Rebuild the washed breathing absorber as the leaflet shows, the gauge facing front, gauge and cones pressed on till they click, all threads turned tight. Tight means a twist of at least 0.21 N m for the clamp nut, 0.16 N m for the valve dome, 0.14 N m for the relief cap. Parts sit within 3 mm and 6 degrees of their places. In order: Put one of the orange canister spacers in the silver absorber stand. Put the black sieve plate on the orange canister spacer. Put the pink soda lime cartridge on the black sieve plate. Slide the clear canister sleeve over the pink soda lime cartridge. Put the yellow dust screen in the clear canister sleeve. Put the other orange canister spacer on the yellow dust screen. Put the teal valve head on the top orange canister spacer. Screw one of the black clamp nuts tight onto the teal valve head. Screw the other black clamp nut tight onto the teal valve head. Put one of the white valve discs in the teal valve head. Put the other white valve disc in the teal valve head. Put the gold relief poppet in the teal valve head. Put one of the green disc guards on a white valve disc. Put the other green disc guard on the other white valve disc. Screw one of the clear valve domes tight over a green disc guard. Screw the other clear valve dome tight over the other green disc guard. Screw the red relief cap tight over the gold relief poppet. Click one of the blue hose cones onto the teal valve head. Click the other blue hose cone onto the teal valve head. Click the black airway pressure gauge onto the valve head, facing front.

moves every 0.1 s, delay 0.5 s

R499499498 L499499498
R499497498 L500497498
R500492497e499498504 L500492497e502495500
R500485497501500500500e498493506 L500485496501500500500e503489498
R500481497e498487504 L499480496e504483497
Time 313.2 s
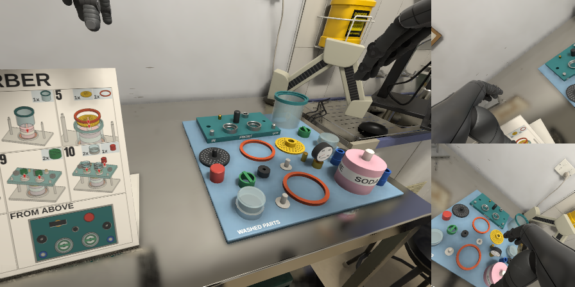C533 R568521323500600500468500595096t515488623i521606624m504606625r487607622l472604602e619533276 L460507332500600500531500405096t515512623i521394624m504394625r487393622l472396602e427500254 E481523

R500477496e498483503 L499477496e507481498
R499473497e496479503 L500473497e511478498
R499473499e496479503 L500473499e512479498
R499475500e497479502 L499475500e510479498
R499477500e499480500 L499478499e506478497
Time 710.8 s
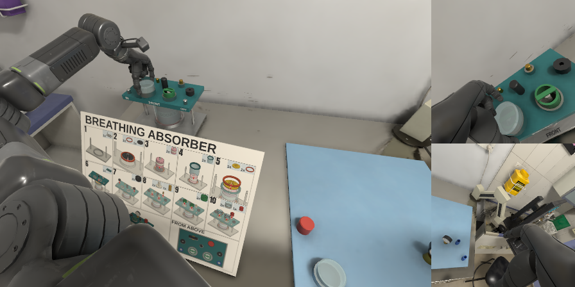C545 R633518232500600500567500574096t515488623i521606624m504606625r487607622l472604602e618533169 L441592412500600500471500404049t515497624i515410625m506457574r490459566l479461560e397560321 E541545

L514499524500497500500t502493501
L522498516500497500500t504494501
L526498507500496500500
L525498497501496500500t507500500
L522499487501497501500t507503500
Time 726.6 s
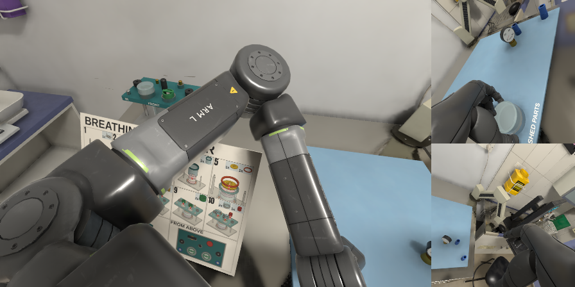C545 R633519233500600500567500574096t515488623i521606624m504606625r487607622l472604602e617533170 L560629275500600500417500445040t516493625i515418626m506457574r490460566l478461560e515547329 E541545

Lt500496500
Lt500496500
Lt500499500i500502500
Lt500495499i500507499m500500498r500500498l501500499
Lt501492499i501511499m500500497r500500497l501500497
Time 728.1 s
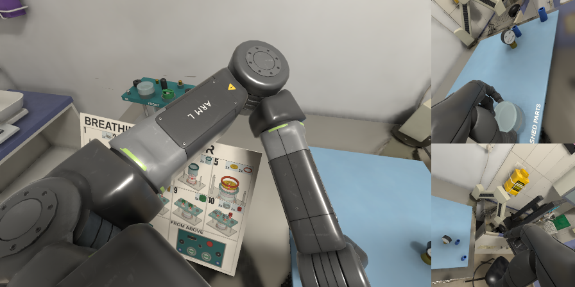C545 R633519233500600500567500574096t515488623i521606624m504606625r487607622l472604602e617533170 L559626275499600500416500445033t515486624i515420625m506457568r490460561l479460555e515546329 E541545

L483487549500484500500m500499498r500499499l500499498e461494518
L482488550500484500500e460494515
L480488549500483500500e460493512
L478487548500483500500m500499500r499499499
L476488546500484500500
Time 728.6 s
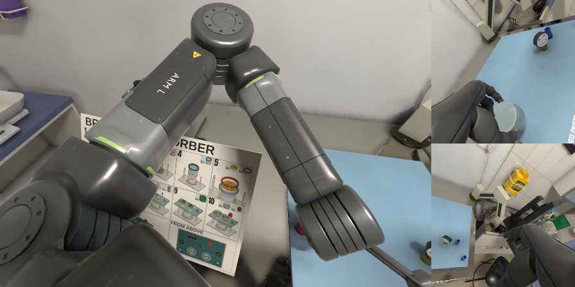C545 R632520233500600500567500574096t515488623i521606624m504606625r487607622l472604602e617534169 L556610291500600500427500431033t515486624i515420625m506457564r490459558l478459552e501534337 E541545

L474487546501484500500
L472487545501484501500e461499504
L470487544500484501500e461498501
L469488542500484500500e462499499
L468488541501484500500e462503499
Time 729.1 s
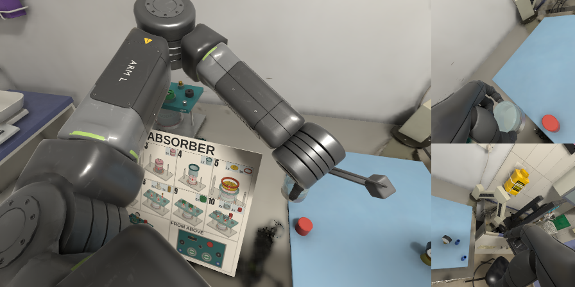C545 R633520233500600500567500574096t515488623i521606624m504606625r487607622l472604602e617534169 L546604317500600499452499412034t515486624i515420625m506455563r490458556l478458551e479531345 E541545

L465488540500484500500e462505497
L464487538500484500500e464503495
L463487537501484500500e467504494
L462487536501484500500e468506493
L460488534500484501500e469507492
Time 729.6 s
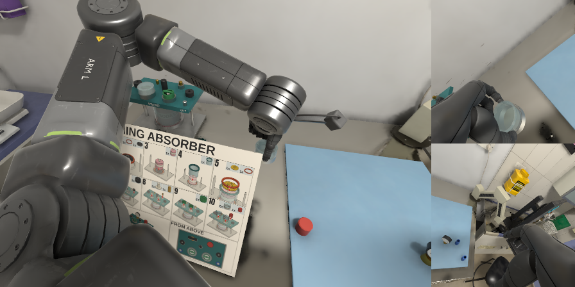C545 R633520233500600500567500574096t515488623i521606624m504606625r487607622l472604602e618534169 L531598341500600499480499402034t515486624i515420625m506455563r490458556l478458551e457531347 E541545

L459488533500484501500e473509492
L459487533500484500500e474507491
L459487532500484500500
L459488532501483501500
L459488532501484501500
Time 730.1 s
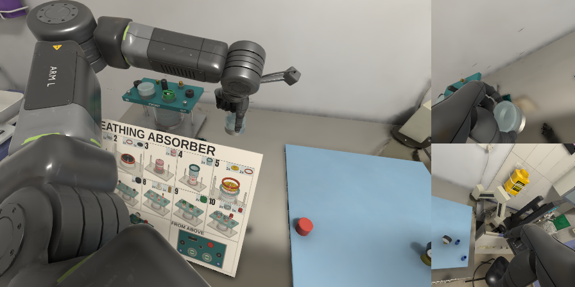C545 R633520233500600500567500574096t515488623i521606624m504606625r487607622l472604602e618534169 L512591362500600499510499400034t515486624i515420625m506455563r490458556l478458551e437534345 E541545

L459487532501484500500
L459487532500484500500
L460488532500484501500
L461488532501484501500e496498497
L463491529501486500500
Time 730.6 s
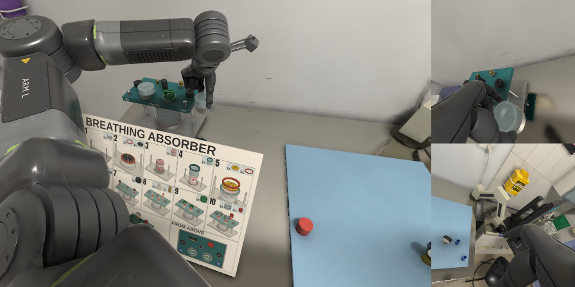C545 R633520233500600500567500574096t515488623i521606624m504606625r487607622l472604602e618534169 L491585380500600499539499408034t515486624i515420625m506455563r490458556l478458551e424539340 E541545

L469500524501489500500
L476510518500492501500
L487516510
L496516503
L500508500501500500500
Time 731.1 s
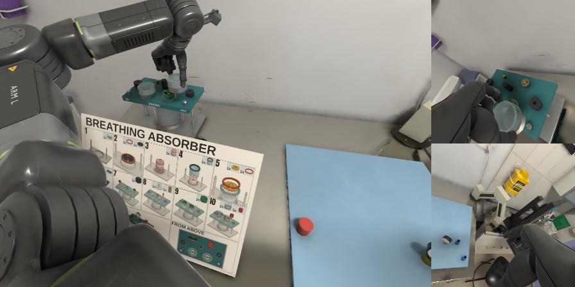C545 R633520233500600500567500574096t515488623i521606624m504606625r487607622l472604602e618534169 L469579398500600499564499424034t515486624i515420625m506455563r490458556l478458551e418541338 E541545

hold
hold
hold
hold
L501499499
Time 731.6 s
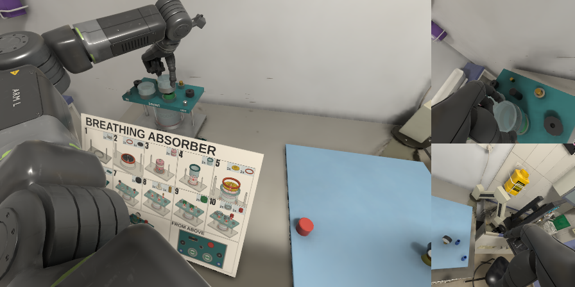C545 R633519233500600500567500574096t515488623i521606624m504606625r487607622l472604602e618534168 L460585404500600499571499430034t515486624i515420625m506455563r490458556l478458551e417543337 E541545

L502499499
hold
hold
L500499499
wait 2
L500501498499499501500
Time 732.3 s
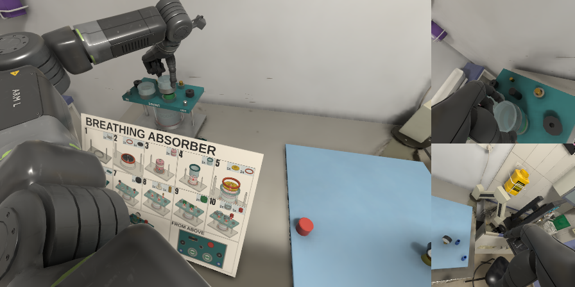C545 R633519233500600500567500574096t515488623i521606624m504606625r487607622l472604602e618534169 L461585404500600499571499430034t515486624i515420625m506455563r490458556l478458551e417544337 E541545

L500503497
L500504498
L500504499
L500504500
L500504500
L500504499
L501504499
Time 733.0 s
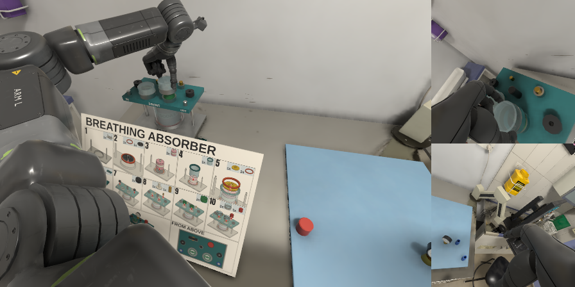C545 R633519233500600500567500574096t515488623i521606624m504606625r487607622l472604602e618534169 L461586404499600498572499430034t515486624i515420625m506455563r490458556l478458551e417544338 E541545

L501504499
L500504499
L500504499
L500504500
L500504500
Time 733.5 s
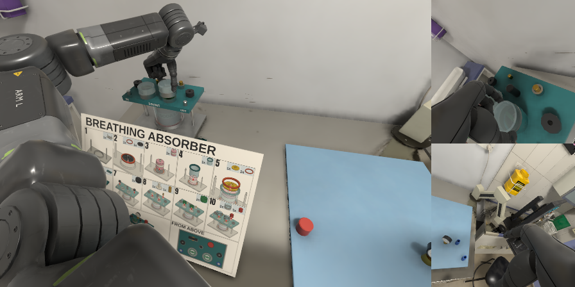C545 R633519233500600500567500574096t515488623i521606624m504606625r487607622l472604602e618534169 L461589404499600498572499431034t515486624i515420625m506455563r490458556l478458551e417544338 E541545

L500504499
L501504499
L501504499
L500498499
hold
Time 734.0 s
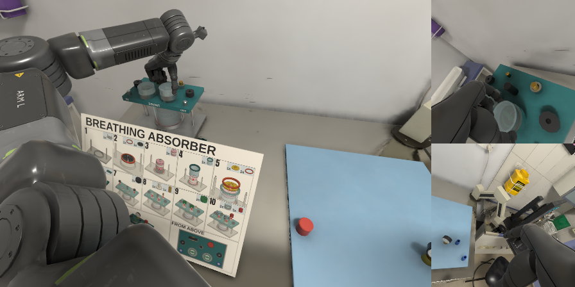C545 R633519233500600500567500574096t515488623i521606624m504606625r487607622l472604602e618534169 L461592404499600498572499431034t515486624i515420625m506455563r490458556l478458551e417545338 E541545

hold
hold
hold
hold
L500499499499514500500
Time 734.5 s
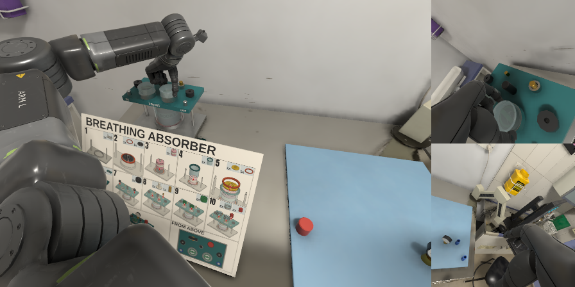C545 R633519233500600500567500574096t515488623i521606624m504606625r487607622l472604602e618534169 L461593404499600499572500431034t515486624i515419625m506455563r490458556l478458551e417546338 E541545

L500499499499527500500
L499499499500532499500
L499499499500533499500
L499499499500533499500
L499499500500533499500
L500499500499533499500
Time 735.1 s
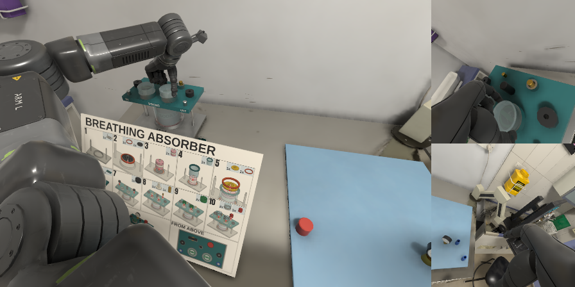C545 R633520233500600500567500574096t515488623i521606624m504606625r487607622l472604602e618534168 L461593404499600498562499421034t515486624i515419625m506455563r490458556l478458551e415547337 E541545

L500499500499533499500
L499499500500533499500
L499499500500530499500
L500499500500519499500
hold
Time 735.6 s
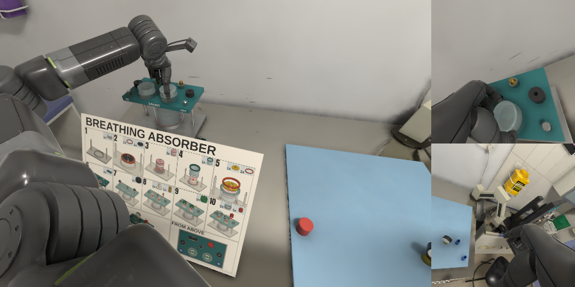C545 R633519233500600500567500574096t515488623i521606624m504606625r487607622l472604602e618534169 L461593404499600498506498400034t516486625i515419625m506455563r490458556l478458551e404554329 E541545

hold
hold
L503497506500500500500t499495500i500505500
L504496512501500500500t501500500i500500501
L497496518t500499500i500497500
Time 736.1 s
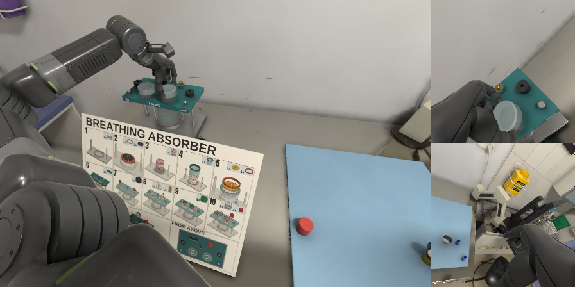C545 R633519233500600500567500574096t515488623i521606624m504606625r487607622l472604602e618534169 L461593404499600498459498409034t516486625i515419625m506455563r490458556l478458551e400558324 E541545

L490497522t499495500i500495500
L493498526t498492500i500496499
L501498528t501492500i500496500
L512498526t503499500i500492500m500501504r500500503l500501503
L521498521t504501500m500500506r500501504e521484516
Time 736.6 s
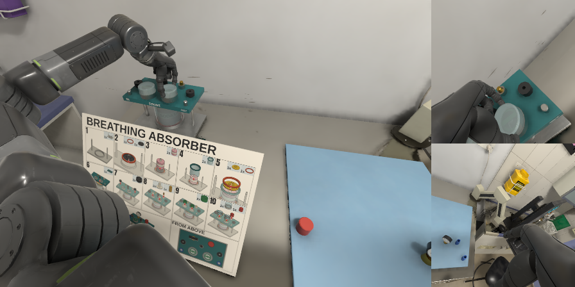C545 R633519233500600500567500574096t515488623i521606624m504606625r487607622l472604602e618534169 L461593407499600499459499409042t518495625i515421626m506455563r490458556l478458551e402557326 E541545

L527498511t504503500m500500506r501503505l501502506e518486513
L528498501t506502500m500500506r500501506l501501503e514489510
L525498490t508504500m500501505l500500502
L520498481t508506500m500501504r500499503l500500502
L511499474t505508500r500500502
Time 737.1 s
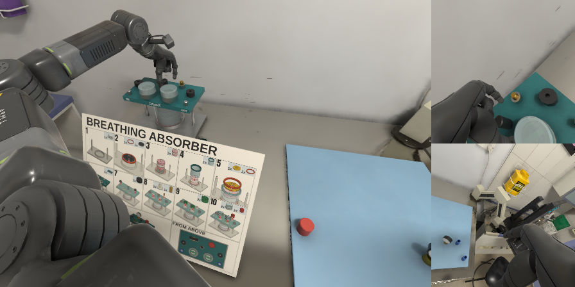C545 R633519233500600500567500574096t515488623i521606624m504606625r487607622l472604602e619534168 L460593419500600499459499409046t512495624i515412625m506456565r490458558l478459552e408553331 E541545

L501500472t502509500r500500502
L490500474t499509500l500500502
L482500478t497507499
L477500487t495505499
L474500496t494503499l501500501
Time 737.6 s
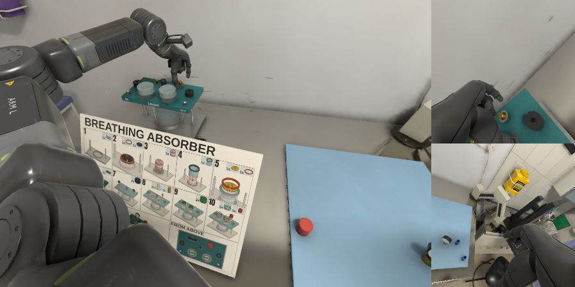C545 R633519232500600500567500574096t515488623i521606624m504606625r487607622l472604602e618534168 L472593417499600500459499409044t519492624i515410625m506456573r490460564l478460557e412548335 E541545

L477500507t494500500
L482499516t495497500
L491499523t497495500
L500499526t499494501
L510500525t500494501
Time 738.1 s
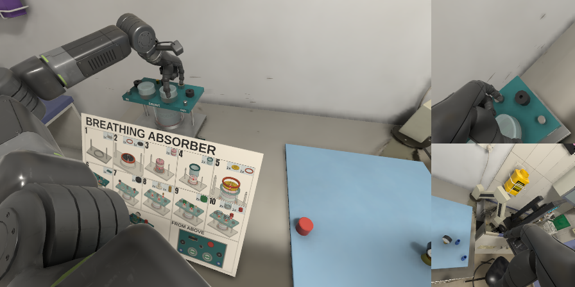C545 R633519233500600500567500574096t515488623i521606624m504606625r487607622l472604602e618534169 L465593407500600500460500409054t520502624i515410625m506456574r490460566l478460559e404555328 E541545

L519500520t502494501
L525500511t504494501
L528499502t506495501e514489510
L526499491t509498501
L522499481t509502500
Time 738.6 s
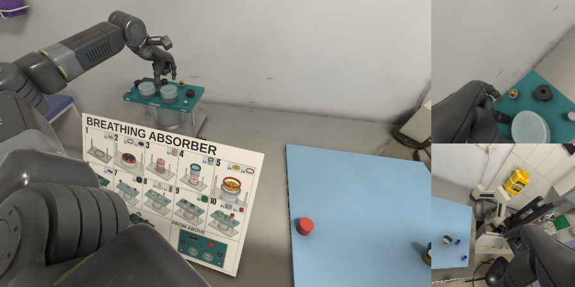C545 R633519233500600500567500574096t515488623i521606624m504606625r487607622l472604602e618534169 L459593417500600499459499409052t512501624i515410625m506456574r490460566l479461560e406553330 E541545

L512500474t507504500
L502500471t504507499
L491500473t501508499
L483500478t497509499
L476500487t496508499
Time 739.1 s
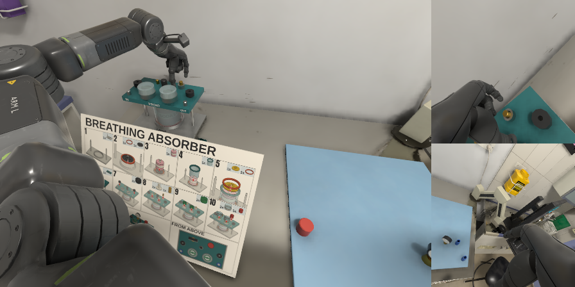C545 R633520232500600500567500574096t515488623i521606624m504606625r487607622l472604602e618534168 L470593419499600499459499409042t514490625i515410625m506456574r490460566l479461560e413548335 E541545

L474500494t494506500
L481501493t494502500
L490503489t494499500
L497502492t497497500
Lt499497500
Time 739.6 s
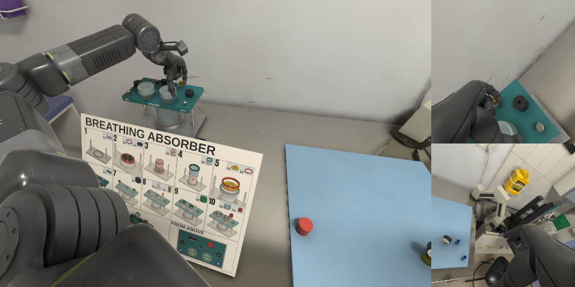C545 R633520233500600500567500574096t515488623i521606624m504606625r487607622l472604602e618534169 L468593407500600500460499409048t522497624i515410625m506456574r490460566l479461560e405554330 E541545

L501499499
Lt500498500
L501499500
L503498506
L504496512501500499500
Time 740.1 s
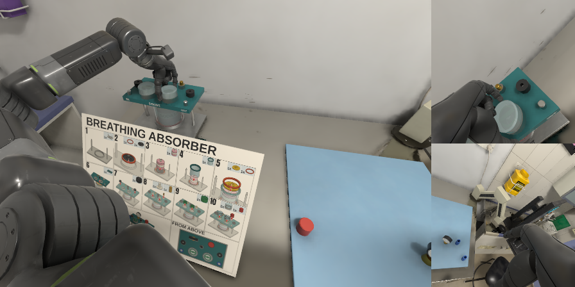C545 R633519233500600500567500574096t515488623i521606624m504606625r487607622l472604602e618534169 L461594404500600500459499409051t515499624i515410625m506456574r490460566l479461560e400559324 E541545

L497497516
L489498518
L491498523500499500500t499496501
L498499527500498500500t500495501
L509499527501498500500t501494501
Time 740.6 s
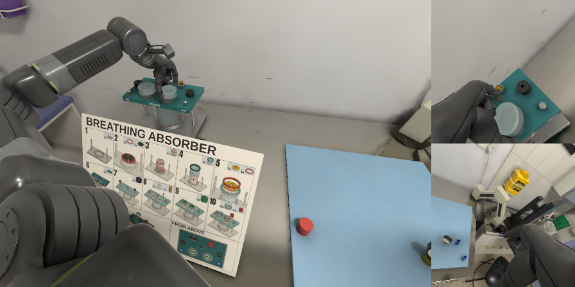C545 R633519233500600500567500574096t515488623i521606624m504606625r487607622l472604602e618534169 L461594406500600499459499409049t515497624i515410625m506456574r490460566l479461560e401558325 E541545

L518499522501498500500t503493501
L525499512t505493501e518485513
L527499503500498500500t506495501
L525498492501498500500t508499500
L521498483501498500500t507502500
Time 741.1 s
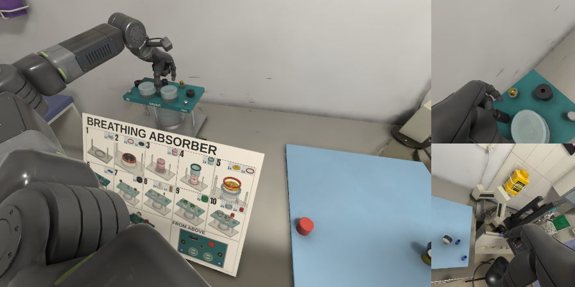C545 R633519233500600500567500574096t515488623i521606624m504606625r487607622l472604602e619534169 L458594417500600499461500408052t512501624i515410625m506456574r490460566l479461560e405554329 E541545

L516498475500498500500t504505500
L511499470500498500500t502506500
L497499469500498500500t499505500
L482499472t497502499
L471500482500499500500
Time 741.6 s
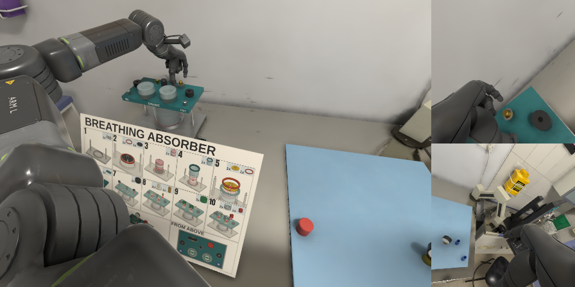C545 R633519232500600500567500574096t515488623i521606624m504606625r487607622l472604602e618534168 L470593419500600500463500407041t516490625i515410625m506456574r490460566l479461560e412548335 E541545

L467500491500499500500
L478502496499499500500t499500500
L493503499
hold
L502500500
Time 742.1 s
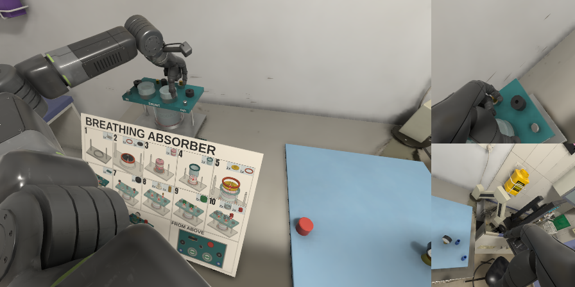C545 R633519233500600500567500574096t515488623i521606624m504606625r487607622l472604602e618534169 L468593405500600501466501406048t517496624i515410625m506456574r490460566l479461560e405554329 E541545

hold
hold
L500499499500481500500t500498500i500502500
L500499499500461500500
L502499500500453500500
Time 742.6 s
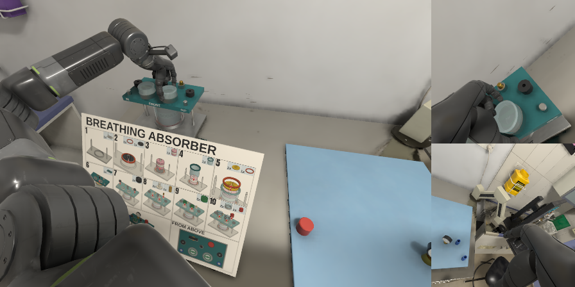C545 R633519233500600500567500574096t515488623i521606624m504606625r487607622l472604602e618534169 L461594404500600500467500406048t515496624i515410625m506456574r490460566l479461560e400559324 E541545

L502499501500453501500
L501499501500453501500e528475523
L501499500500453501500
L500498500500452501500
L500499499500453501500e539479522
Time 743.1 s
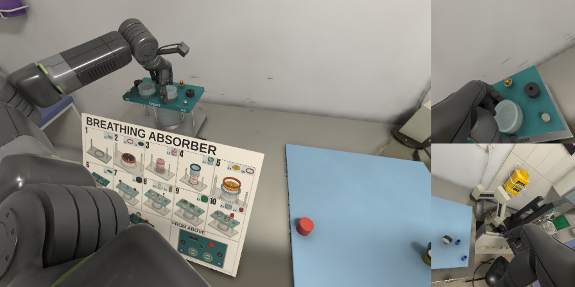C545 R633519233500600500567500574096t515488623i521606624m504606625r487607622l472604602e618534169 L461594404501600500503500400046t516495624i515411625m506456574r490460566l479461560e402557326 E541545

L501499500500453500500
L501498500500456500500
L501499499500473500500
L500499499500491500500
hold
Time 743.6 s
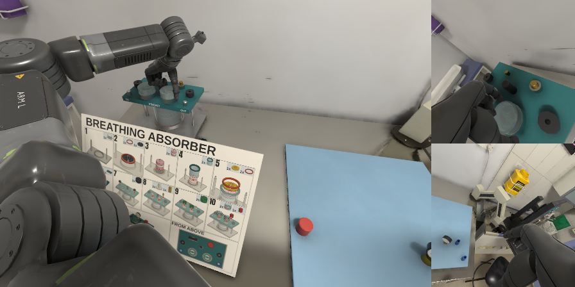C545 R633520233500600500567500574096t515488623i521606624m504606625r487607622l472604602e618534169 L460595404500600500579500438046t516495624i515412625m506456574r490460566l479461560e417546337 E541545

hold
hold
hold
Lt500494500i500506500
hold
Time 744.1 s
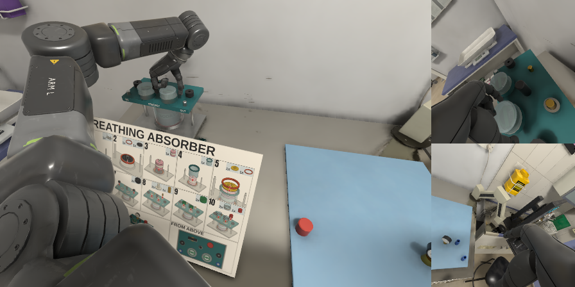C545 R633520233500600500567500574096t515488623i521606624m504606625r487607622l472604602e618534168 L461595404500600500599500485046t516495624i515412625m506456574r490460566l479461560e430541344 E541545

Li500506500
L499499500500501500500t500495500i500505500
L499499500500509500500i500505500
L500499499500523500500i500505500
L500499499500532500500e474504488
L499499499501536500500t499490499i501511499m500500498r500500497l500500498
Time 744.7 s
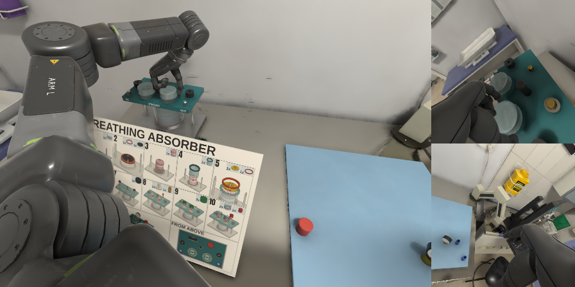C545 R633520233500600500567500574096t515488623i521606624m504606625r487607622l472604602e618534168 L461595404500600500599500484039t516491624i515416625m506456574r490460566l479461560e431541344 E541545

L499499499501536500500t500483498i502518498m500500497
L500499499500536500500t500481497i502518497m500500497r500500497l501500497
L500499499500536500500t500480497i502520497m500500497r500500497
L500499499500535500500m500500497r500500497l501500498
L500499499500535500500m500500497r500500497l500500498
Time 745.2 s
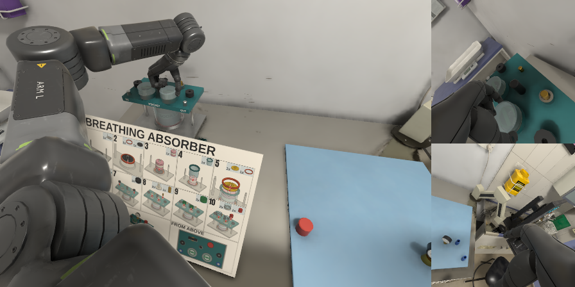C545 R633520233500600500567500574096t515488623i521606624m504606625r487607622l472604602e618534168 L461595404500600499590500457035t516488624i515420625m506456574r490460566l479461560e424542341 E541545

L500499499500536500500t499480497m500500497r500500497l500500498
L500499499500536499500
L499499500500536499500m500500497r500499497l500499498
L499499500500536500500
L500499500500535500500
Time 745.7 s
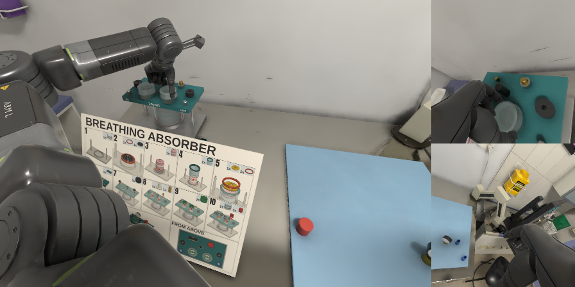C545 R633519233500600500567500574096t515488623i521606624m504606625r487607622l472604602e618534169 L461595404500600500544500410033t516486624i515421625m506456569r490460562l479460556e409551332 E541545

L499499500499536499500i502520496m500499498r500499498l500499498
L499499500499536499500
L500499500500535500500
L500499500500536500500r499499499
L500499500500536499500
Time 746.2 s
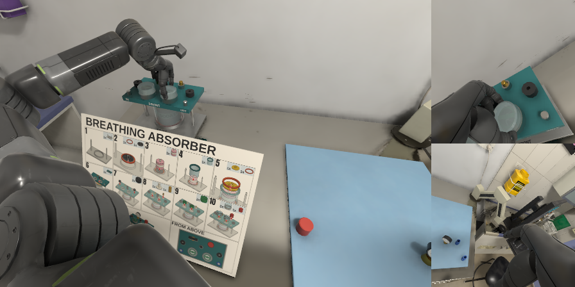C545 R633519233500600500567500574096t515488623i521606624m504606625r487607622l472604602e618534169 L461595404500600500479500402032t516486624i515421626m506456565r490459558l479460553e400558325 E541545

L499499500499536499500
L500499500499536500500
L500499500500536500500e525481520
L501498499500528499500t495482497r500499500
L501498499500515499500
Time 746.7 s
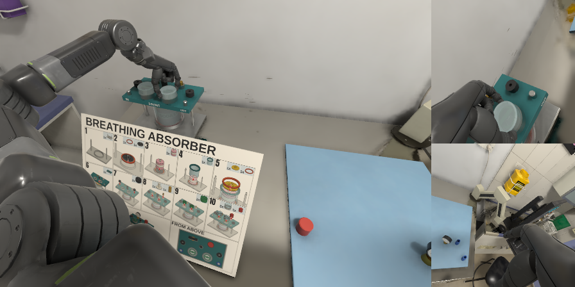C545 R633519233500600500567500574096t515488623i521606624m504606625r487607622l472604602e618534169 L461595404499600500423500437033t516486624i515421625m506455563r490458556l478459551e401557325 E541545

L500499499500500500500t491482497
hold
Lt489481497i504521497
hold
hold
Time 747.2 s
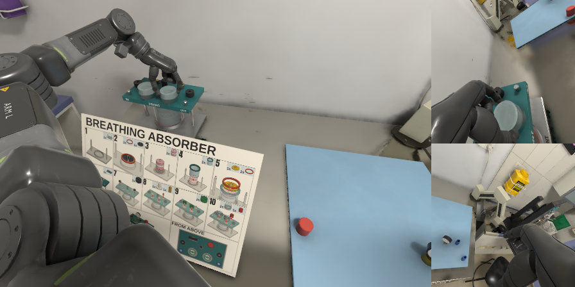C545 R633520233500600500567500574096t515488623i521606624m504606625r487607622l472604602e618534168 L461595404500600501400500492032t521485624i514421625m506455563r490458556l478458551e410550333 E541545

Lt492483497
Lt495492499i502510499
L500497500t500501500i500500499
L500489499i500499500
L503479498t499502500i500499500
L512472490500497500500t500502500i500499500
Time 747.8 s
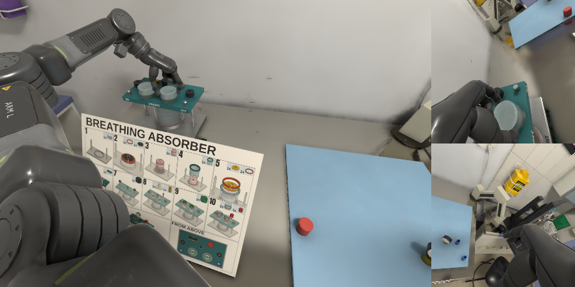C545 R633520233500600500567500574096t515488623i521606624m504606625r487607622l472604602e618534169 L461595404500600501400500491032t520485624i513420625m506455563r490457556l478458551e410550333 E541545

L522474481500492500500t499504500i500497500m500500502r500501501l500501501
L531487473500488500500t497507500i501494500m500501505r500500503l500501504
L538501468500486500500t496506500m500500506r500501504l500501503
L541508466500484500500i501497500m500500506r500502507l501501505
L541510467500484500500t498501500i501499500m500500506l501501504
L542510466500484499500m500501505r500501504l501501504
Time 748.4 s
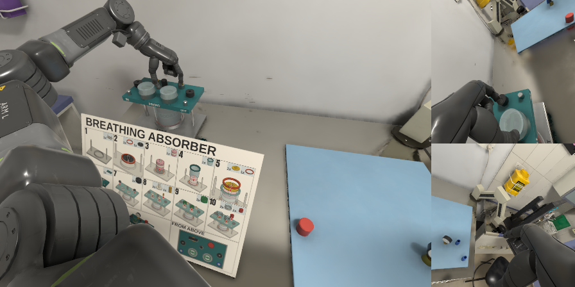C545 R633519233500600500567500574096t515488623i521606624m504606625r487607622l472604602e618534168 L464586401500600501401500488036t520488625i513418625m506455563r490457556l478458551e410549333 E541545

L542509466499484499500t499500500r500500502
L541509466499484499500r500500502
L542509466500484500500l500500501
L541509467500484500500e519481514
L541509467499484499500
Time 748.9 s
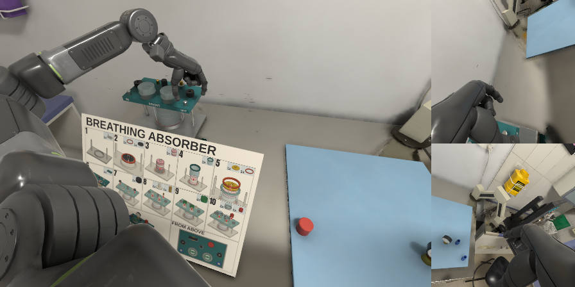C545 R633519233500600500567500574096t515488623i521606624m504606625r487607622l472604602e618534169 L484588385499600501408500462045t516494625i514412625m506456572r490460564l478461557e404555328 E541545

L541508468499484499500
L541510467499484500500
L540509466500483499500
L540509465500483499500e559473521
L538509464500484499500e565475517
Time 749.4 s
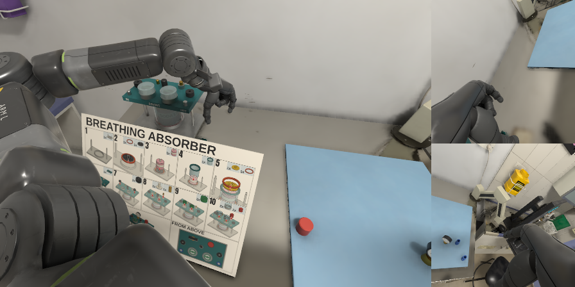C545 R633519233500600500567500574096t515488623i521606624m504606625r487607622l472604602e618534169 L506593366499600501423500437045t515494625i515412625m506457574r490460566l478461559e409550333 E541545

L535509462500484500500e570479512
L533510459499483500500e574486507
L532509458499484499500e574489500
L529509457500484499500e574493493
L526509455500484500500e573497487
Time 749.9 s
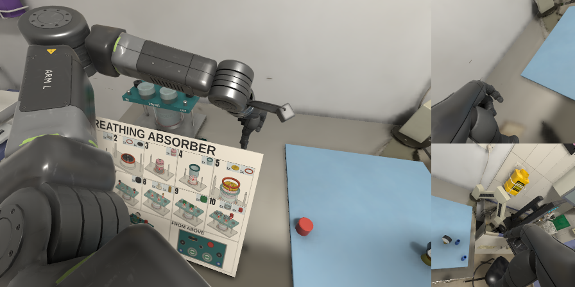C545 R633520233500600500567500574096t515488623i521606624m504606625r487607622l472604602e618534169 L527599348500600501444500417045t515494625i515412625m506457574r490460566l478461560e433536344 E541545

L524509454500484500500e570502482
L522510455500484499500e565506478
L519514460499486499500e555511477
L515520467499488500500
L510527477500492500500
